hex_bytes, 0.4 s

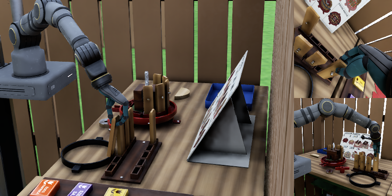R -116 514 1196, -17 98 -5, 93 15 -33, 7, tips 12 29 104, 20 48 105, 5 49 105. Base. Camera 670, -1 35 94, 100 4 0

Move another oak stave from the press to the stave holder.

82682A82C7EC7E97C4FFF8007CC81A7FF82380D7FC81E80E800800800
